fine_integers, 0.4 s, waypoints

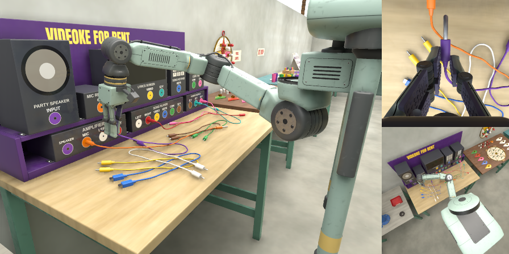R 741 190 110, 16 1 -99, 4 -100 0, 13. Base. Camera 130 733 369, 49 -82 -31, -86 -52 1
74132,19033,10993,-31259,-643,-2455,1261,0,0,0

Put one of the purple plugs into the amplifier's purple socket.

74421,26033,9322,-31241,161,-2564,0,1,-4,0
